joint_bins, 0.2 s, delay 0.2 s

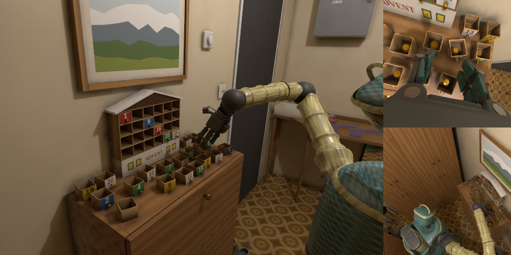R joints 156 57 51 127 -83 -82 81, 612 -294 92, 47 -17 -86, -35 -94 0, 62. Torso joints 387. Camera 368 634 468, 30 -90 -32, -94 -33 3

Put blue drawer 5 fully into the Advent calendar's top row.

134 146 133 140 129 112 130 141 127
